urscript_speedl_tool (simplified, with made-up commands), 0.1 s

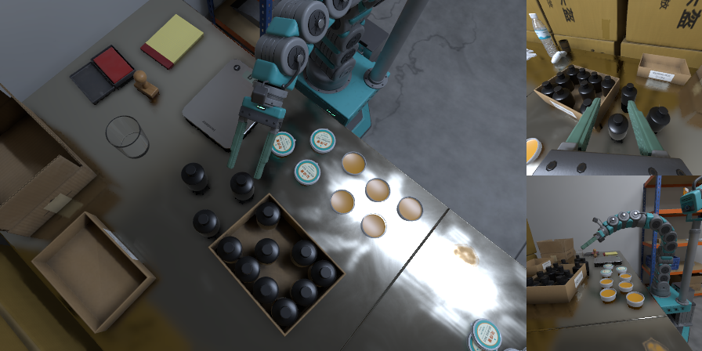R -34 702 240, -31 51 -80, -91 9 41, 50. Camera 1653, 0 95 30, 100 -1 0

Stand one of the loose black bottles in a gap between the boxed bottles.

speedl(in_tool([-0.019, 0.043, 0.038, -0.34, -0.63, -0.08]), a=5)
rq_move(96)
